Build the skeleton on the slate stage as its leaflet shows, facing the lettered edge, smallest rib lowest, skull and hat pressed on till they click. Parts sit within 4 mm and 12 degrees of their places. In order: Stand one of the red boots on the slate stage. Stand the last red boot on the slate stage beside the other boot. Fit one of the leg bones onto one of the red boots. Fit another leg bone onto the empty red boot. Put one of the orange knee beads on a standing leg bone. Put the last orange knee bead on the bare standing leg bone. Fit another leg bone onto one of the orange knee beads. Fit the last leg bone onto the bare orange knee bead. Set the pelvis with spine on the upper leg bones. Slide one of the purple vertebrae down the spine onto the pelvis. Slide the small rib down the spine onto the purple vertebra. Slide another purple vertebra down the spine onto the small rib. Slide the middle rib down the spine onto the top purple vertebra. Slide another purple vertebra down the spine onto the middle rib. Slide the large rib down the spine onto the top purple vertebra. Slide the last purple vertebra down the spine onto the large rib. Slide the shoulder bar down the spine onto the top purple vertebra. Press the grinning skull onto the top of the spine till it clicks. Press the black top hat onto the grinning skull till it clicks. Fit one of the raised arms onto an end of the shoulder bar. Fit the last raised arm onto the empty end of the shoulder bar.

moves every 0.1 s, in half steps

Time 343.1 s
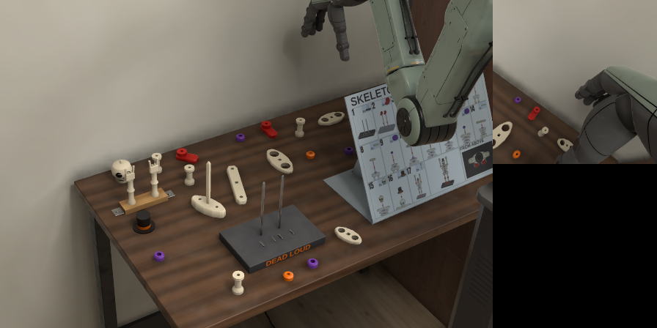C536 R553718676500600500443500583115t519487648i527625649m505626650r484626645e596713589

hold
Rm500498500
Ri497500500m500477498r500488501
Ri495500500m501448482r500451492
Ri493500499m502436455r502430465
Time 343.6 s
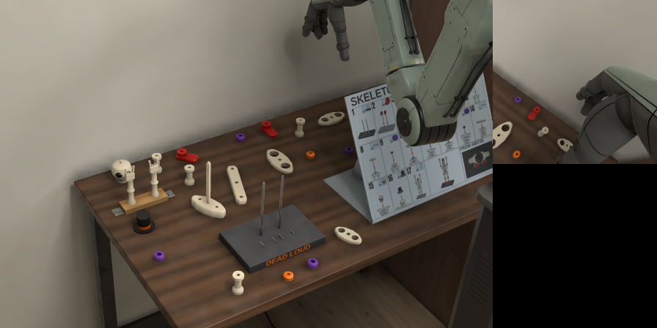C536 R553718676500600500444500583098t519487648i523624649m506584639r483591643e596713589

Rm502454450r503441438
Rm502481465r503473445
Rr501495471
Rm500499493r500500491
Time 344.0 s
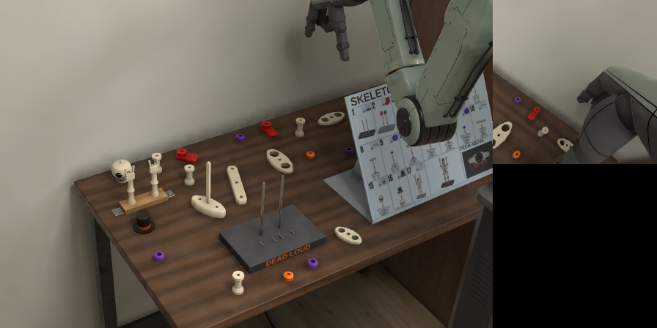C536 R553718676500600500444500583081t520487647i520621650m508553595r486548581e596713589

Ri500501500m500500494r500500498
R500498500t500503501i500497500m500500496
R500496500t500507501i500493500
Rt500510501i500491500
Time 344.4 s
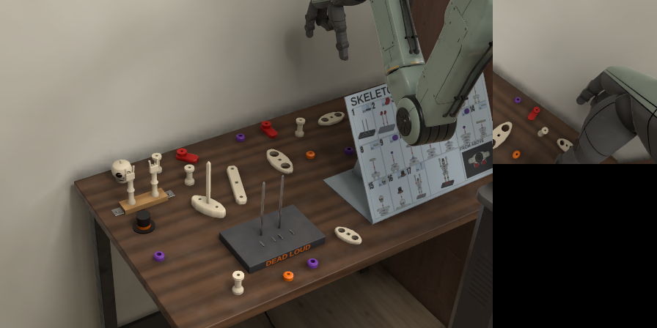C536 R553718676500600500444500583072t520492649i520615650m508553590r486548580e595713589

Rt500511500i500491500
Rt500510500i500490500
Rt500510500i500490500
Rt500510500i500489500
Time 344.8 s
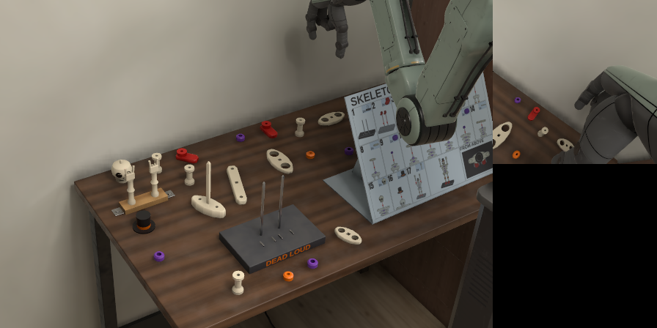C536 R553718676500600500444500583053t520505649i520602650m508553590r486548580e595713589

Rt500511500i500489500
Rt500511500i500489500
Rt500510500i500489500
Rt500510500i500495500 B500500499
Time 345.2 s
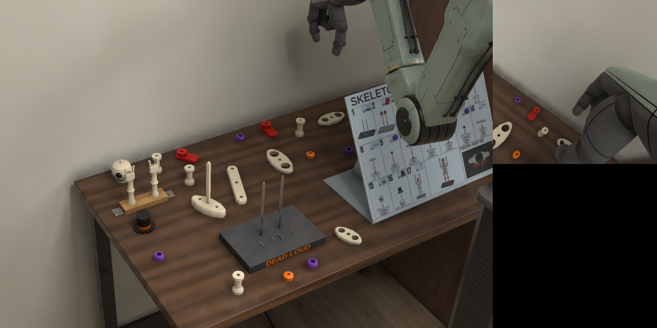C536 R553718676500600500444500583033t520518649i520588650m508553590r486548580e595713589

Rt500510500i500495500 B500500491
Rt500502499i500495499m500500499 B500500478
R503500500t501514497i502481496m500500497r500501497 B500500465
Rt499500500i500499500m500500501r500501500 B500500454
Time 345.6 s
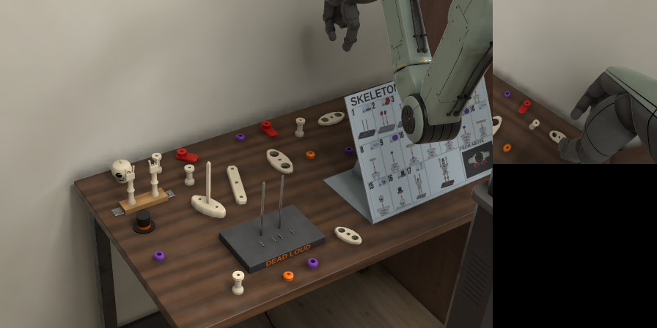C536 R563718681500600500450500587015t520530647i521576648m508552588r486549578e598713591

Rt499500501i499502501m500500501r500500501 B500500447
R501500501t499497502i498509502 B500500445
B500500447
Rt500501500 B500500453
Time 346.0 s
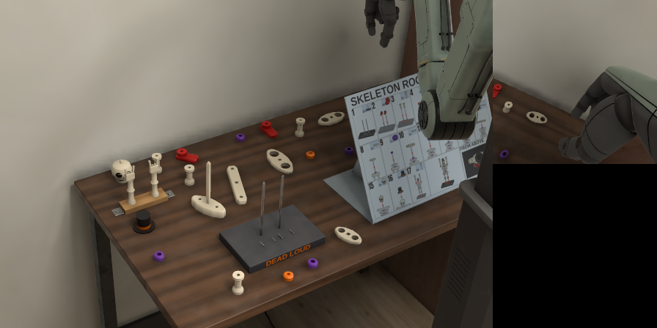C536 R587718688500600500465500594022t519527649i520584650m508553589r486548580e607713593

B500500463
B500500475
R498500499 B501500489
R496500499 B507500498
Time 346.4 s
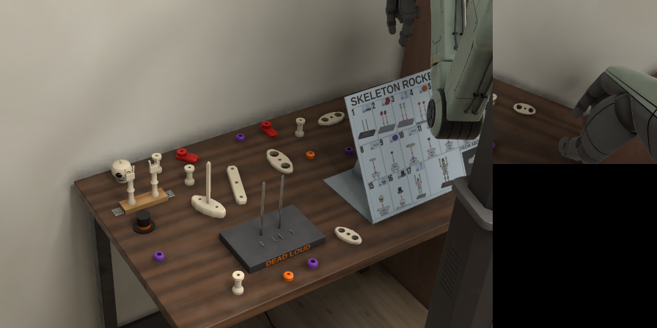C536 R596718690500600500471500596022t519528649i520585650m508553589r486548580e611713594

R496500499 B519500501
B533500501
B543500501
B547500500
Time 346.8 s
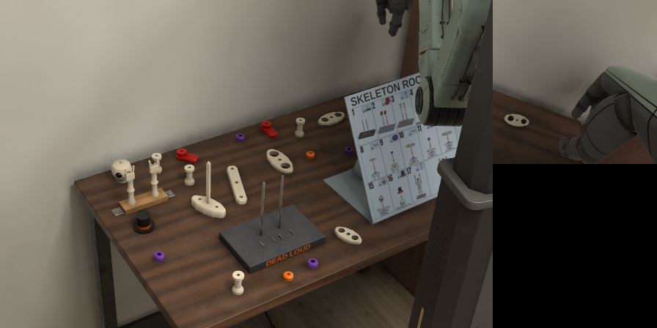C536 R591718704500600500471500596022t519528649i520585650m508553589r486548580e607713606

B545500500
B538500500
B526500500
B512500500
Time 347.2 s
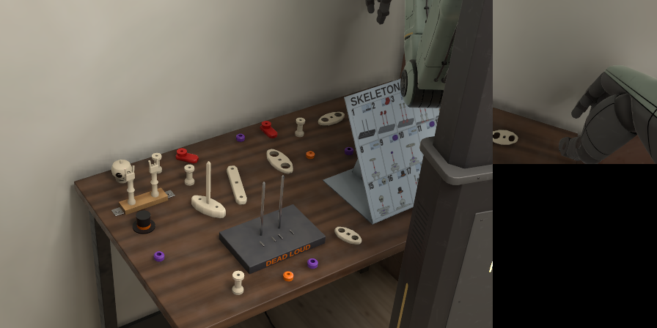C536 R587718719500600500471500596022t519528649i520585650m508553589r486548580e602713622

hold
hold
hold
hold
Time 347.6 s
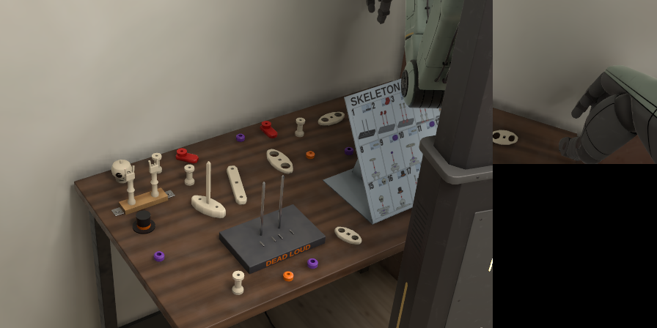C536 R587718718500600500471500596022t519528649i520585650m508553589r486548580e602713623

hold
R488514499500492500500
R476526492501482498500
R467534491502474497500
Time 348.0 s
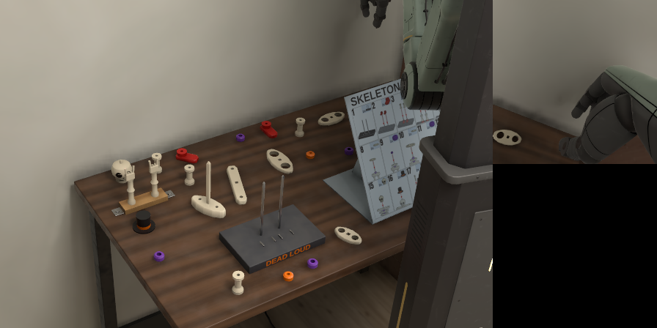C536 R584722717501600500462500593022t519528649i520585650m508553589r486548580e602713621

R461540489502468497500
R460542491502466497500
R463540490501464498500
R465536487501464498500
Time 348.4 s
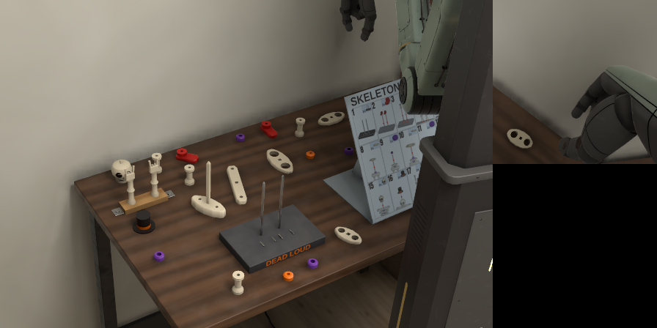C536 R575731715503600502439500579022t519528649i520585650m508553589r486548580e601714618

R466536485503464500500
R467536488503464500500
R467534488503464500500
R468532489503464500500
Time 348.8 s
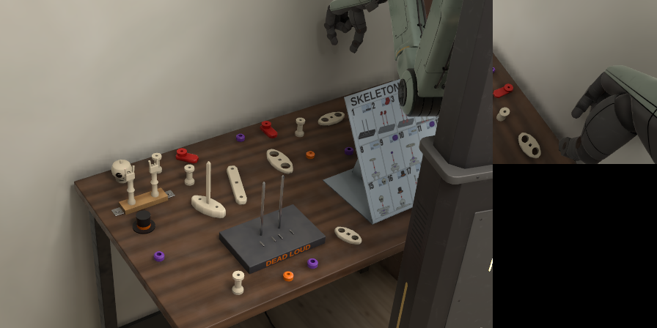C536 R569738713504600505422500562022t519528649i520585650m508553589r486548580e600715617

R468532489503464500500
R468532489503466500500
R468532489504466501500
R469532492504464501500
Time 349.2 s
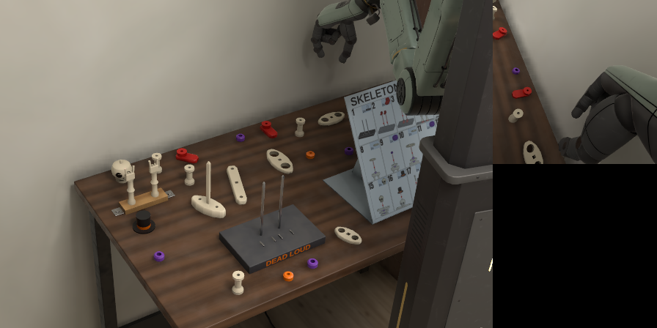C536 R561746710502600509406499535022t519528649i520585650m508553589r486548580e599714618

R469532492503464500500
R469532492503464500500
R469532492506464499500
R468532494506466499500
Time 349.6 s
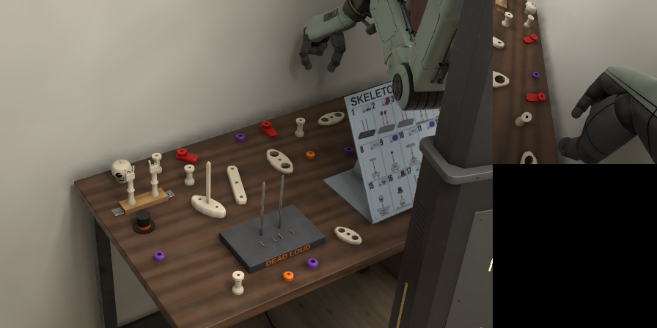C536 R553753709500599513400499508022t519528649i520585650m508553589r486548580e598713621

R468534494504466501500
R465536494504464501500
R466536495506464502500
R465536497506464502500
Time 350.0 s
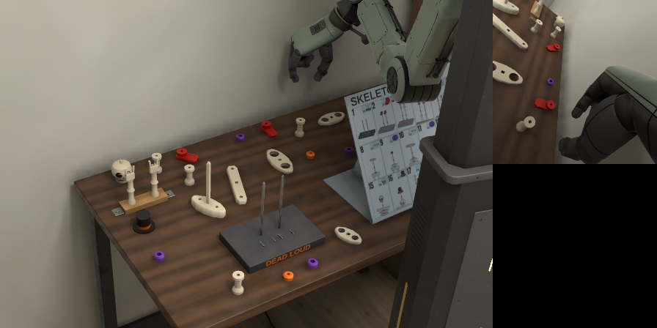C536 R546761708496599516402499480022t519528649i520585650m508553589r486548580e595712625

R464536496506466502500
R462538497506466502500
R460542498506464502500
R457546498506464502500
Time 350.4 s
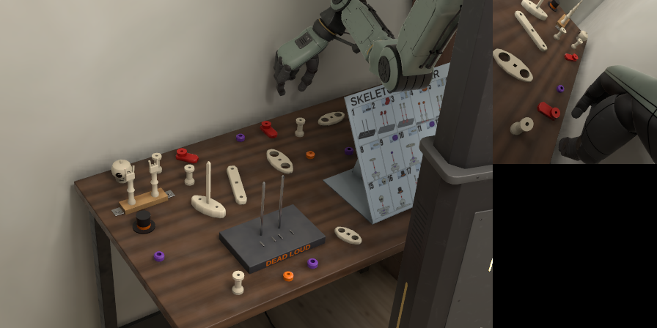C536 R536770708490598519411500454022t519528649i520585650m508553589r486548580e591708632

R454548499505466504500
R456548500505470504500
R458546499505476504500
R468536499503484502500
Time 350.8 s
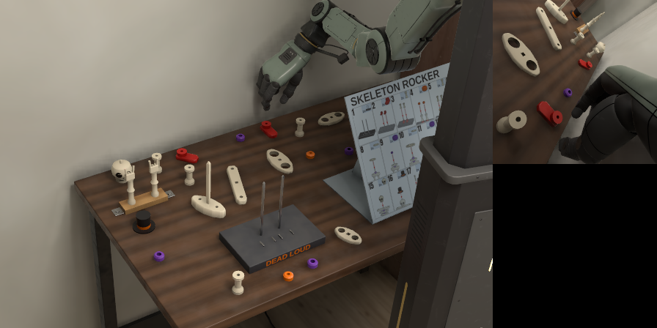C536 R526781707484597519423500436022t519528649i520585650m508553589r486548580e585703641

R480526498502490501500
R492512497
R498502499
R501500498
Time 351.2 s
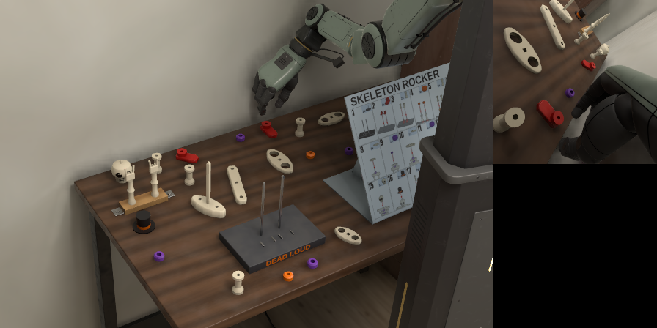C536 R525784707483597519425500434022t519528649i520585650m508553589r486548580e583701644

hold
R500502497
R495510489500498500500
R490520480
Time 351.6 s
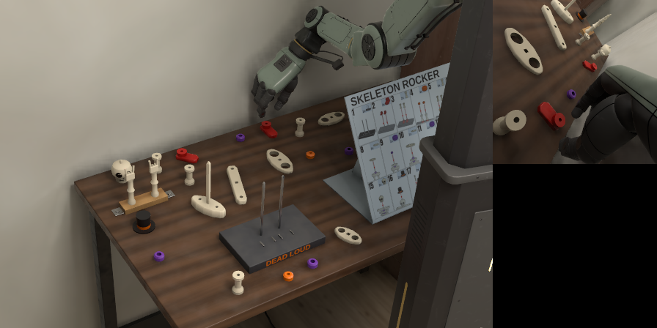C536 R524785705483597519425500434022t519528649i520585650m508553589r486548580e583701643

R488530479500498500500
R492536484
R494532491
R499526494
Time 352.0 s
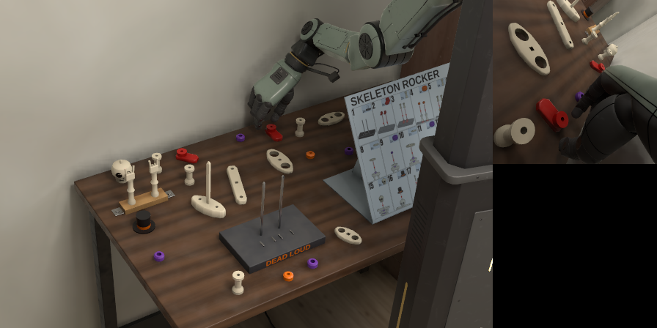C536 R522792702483597519426500433022t519528649i520585650m508553589r486548580e581700643

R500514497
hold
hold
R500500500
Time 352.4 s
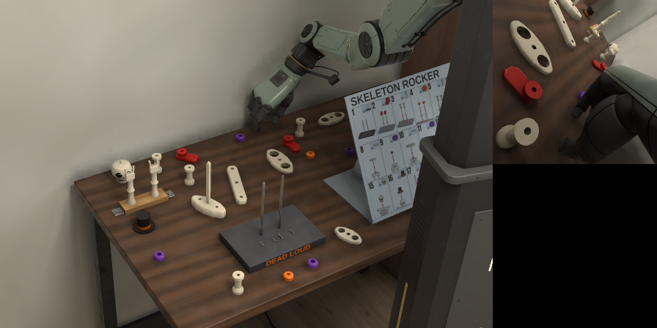C536 R522794702483597519426500433022t519528649i520585650m508553589r486548580e581700644

hold
R502498501
R505486506
R509472511
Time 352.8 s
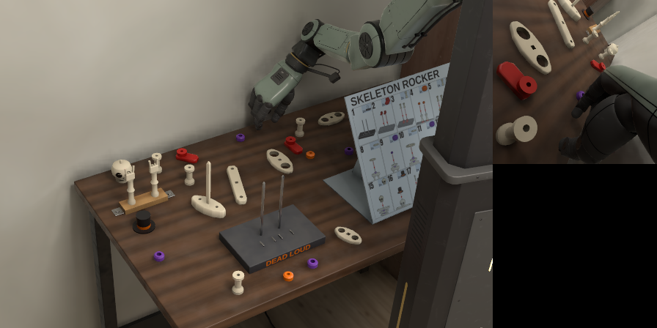C536 R523791703483597519426500433022t519528649i520585650m508553589r486548580e581700644

R509464514
R511462515
R511468513
R506478509
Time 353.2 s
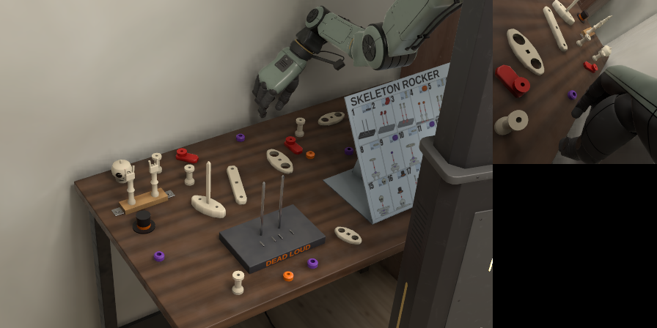C536 R525784706483597519426500433022t519528649i520585650m508553589r486548580e583701643

R502488504
hold
R500500500
hold
R501498498
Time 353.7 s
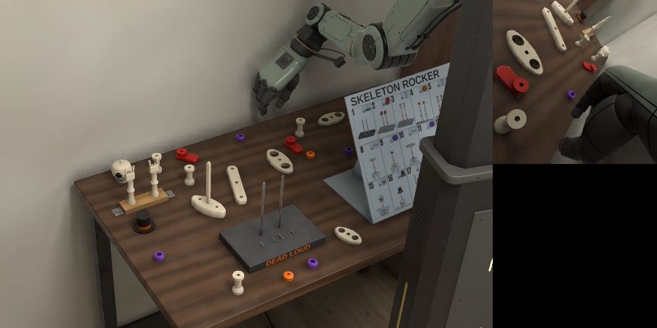C536 R525783706483597519426500433022t519528649i520585650m508553589r486548580e583701643

R507484493
R512474487
R505486496500498500500
R496504509
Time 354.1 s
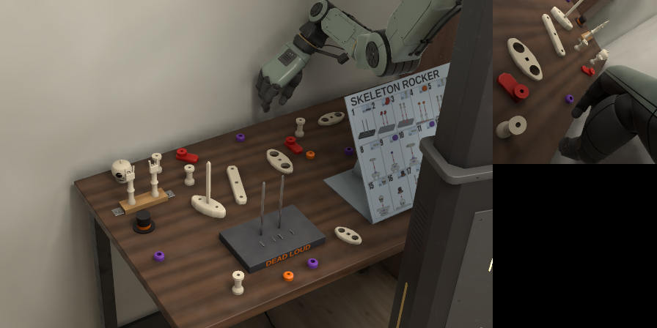C536 R527780705483597519426500433022t519528649i520585650m508553589r486548580e585703640

R491516513
R491522506
hold
R500502497
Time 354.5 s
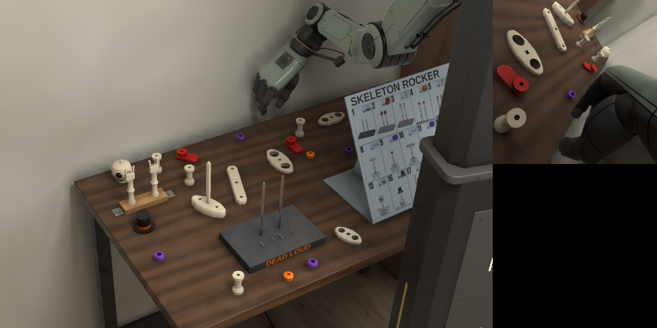C536 R525783707483597518426500432022t519528649i520585650m508553589r486548580e583701644

hold
hold
hold
hold
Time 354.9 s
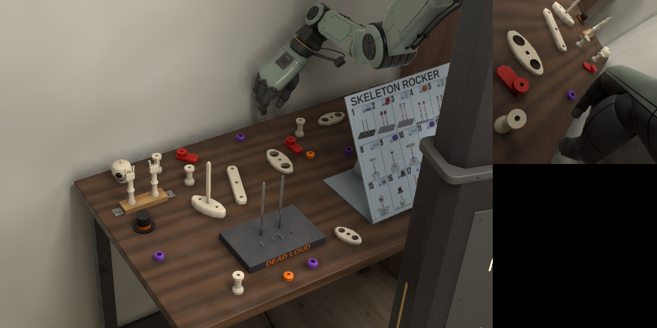C536 R525783706483597519426500432022t519528649i520585650m508553589r486548580e583701643

R505490496
R509482491
R510482490
R507486490
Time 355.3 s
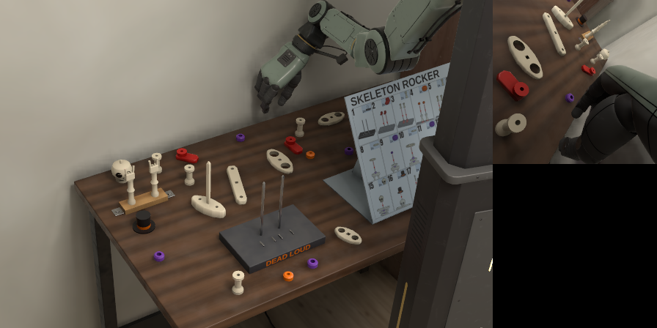C536 R527780705483597519426500432022t519528649i520585650m508553589r486548580e584703640

R502492497
hold
hold
hold
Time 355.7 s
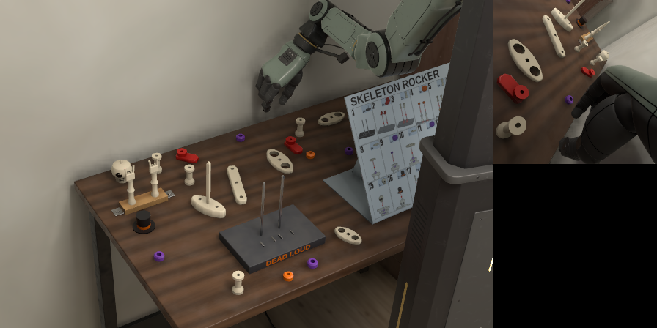C536 R527779704483597519426500432022t519528649i520585650m508553589r486548580e585704639

hold
R500502500
Re498482503
Re498468506
Re497460508
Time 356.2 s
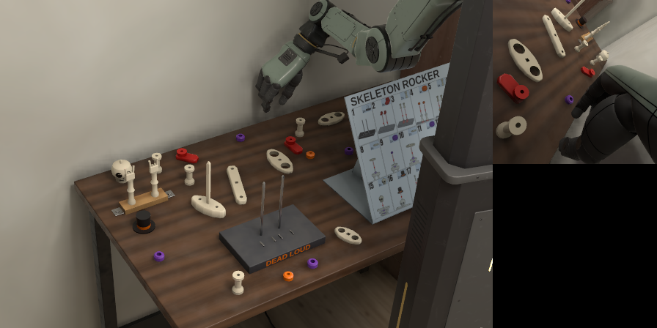C536 R527779705483597519426500432022t519528649i520585650m508553589r486548580e584700640

R501500498e497462508
R500498500e497466508
Re498478506
hold
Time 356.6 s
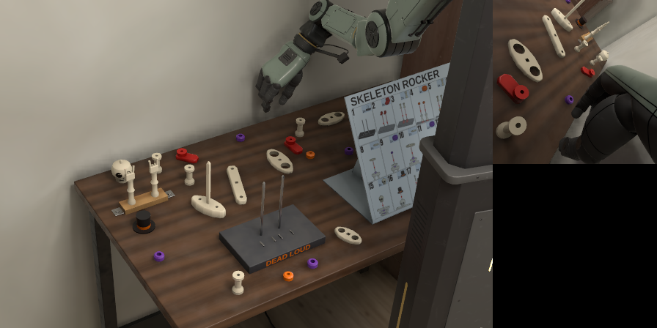C536 R527779704483597519426500432022t519528649i520585650m508553589r486548580e584693643

hold
hold
hold
R516494485496504495500
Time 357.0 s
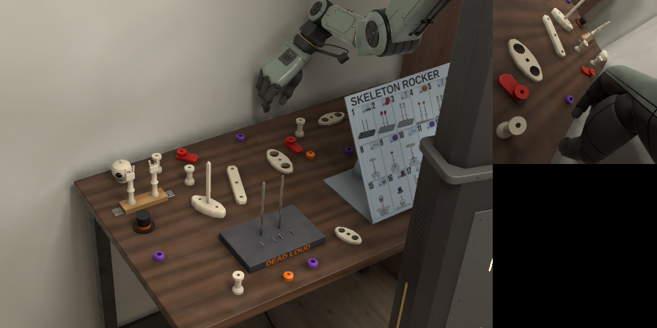C536 R527779704483597519426500432022t519528649i520585650m508553589r486548580e584693642

R532492466493510490500
R541498453488514486500
R545504449482516484500
R540510455481514486500
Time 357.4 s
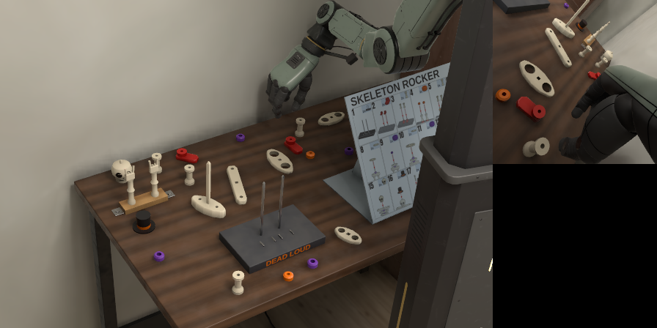C536 R534778696492599513421501438022t519528649i520585650m508553589r486548580e588699633

R535516466481508489500
R521516478486504492500
R511516485492502494500
R503510492
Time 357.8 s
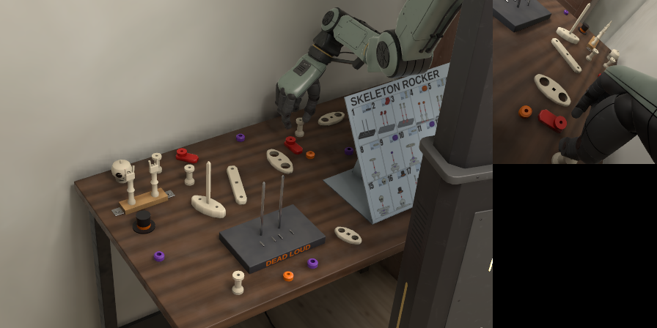C536 R541782689500600501418500443022t519528649i520585650m508553589r486548580e589699632

R500502497
hold
hold
R491512491
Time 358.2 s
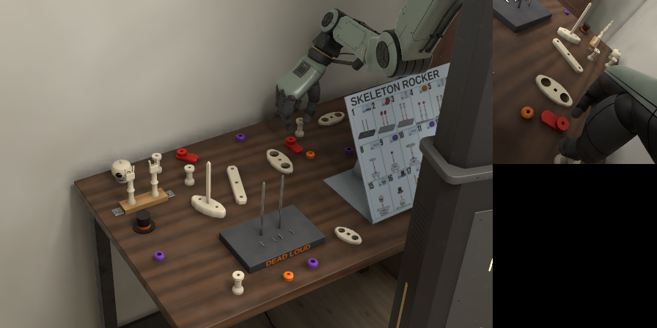C536 R541783688500600501418501443022t519528649i520585650m508553589r486548580e589699632

R485524484
R485534484
R487538488
R492536494
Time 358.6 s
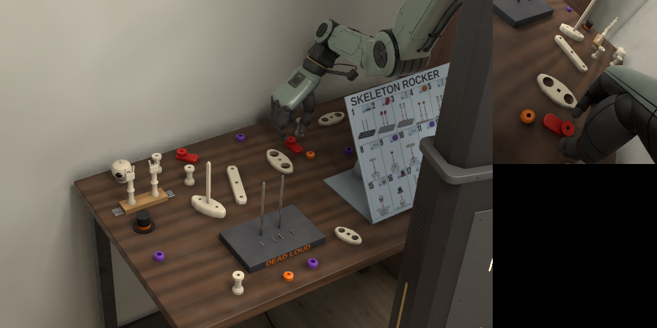C536 R538790685501600500418501443022t519528649i520585650m508553589r486548580e587699632

R497526498
R500514500
hold
hold
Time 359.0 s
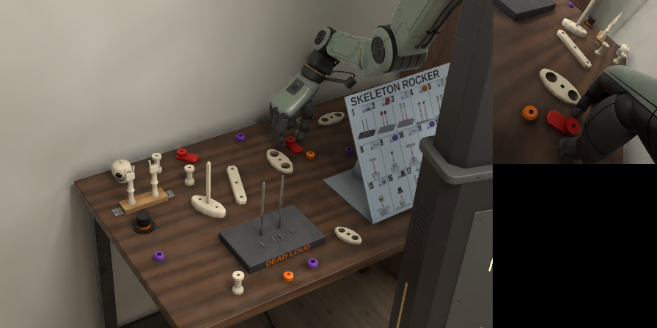C536 R538793685500600500418501443022t519528649i520585650m508553589r486548580e586698634

hold
R500502497t500502500i500498500
R498504499t500506500i501495500
R498504499i501494500
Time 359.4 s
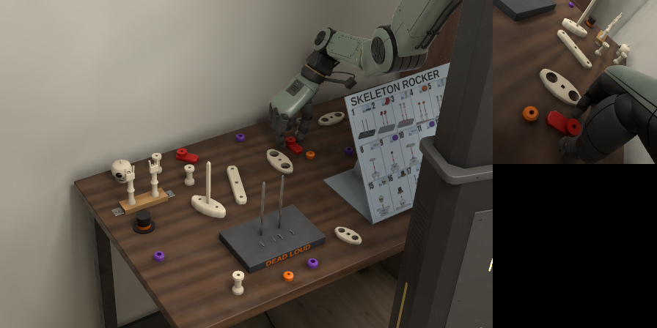C536 R538794685500600501418501443020t519529649i520584650m508552589r486548580e586698634

Rt500505500i501494500
Rt500505500i500495500
Rt500504500i500495500
Rt500499500i500497500
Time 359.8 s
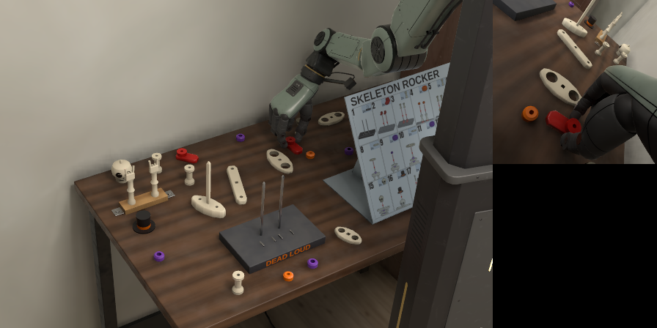C536 R537794685500600501418501443011t519535649i521577650m508552589r486548580e586698634

Rt501505498i501494498m500500499r500500499
Rt501511497i502489497m500500496r500500496
Rt501517495i502486495
Rt501515496m500500496r500500496
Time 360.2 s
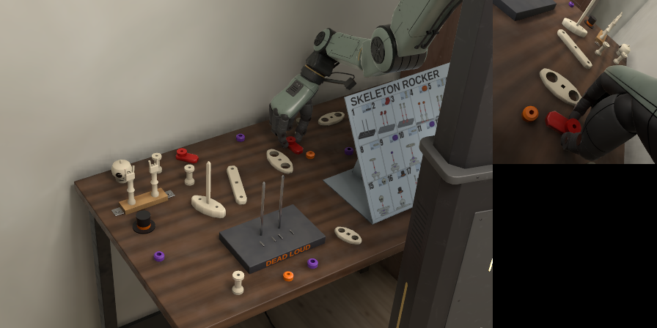C536 R537794685500600501418501443009t519536648i521575650m508553586r486548577e586698634

Rt501515496i502486496m500500496r500500497
R500496500t502515496m500500496r500500497
R500484500m500500496r500501497
R500470497m500500496r500501497
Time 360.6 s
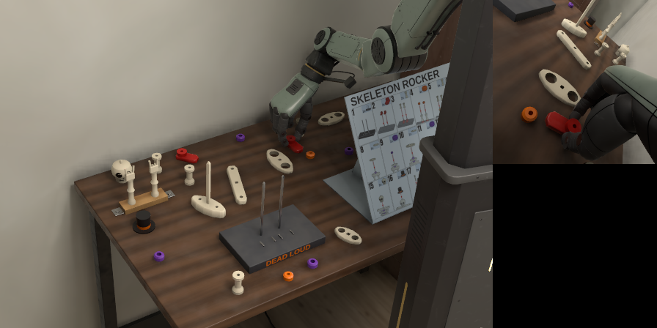C536 R537793685500600501418501443008t519536648i521575650m508553581r486549573e587698633

R496460492
R490454483m500500497r500501497
R484446468
R479438458m500501497r500501497
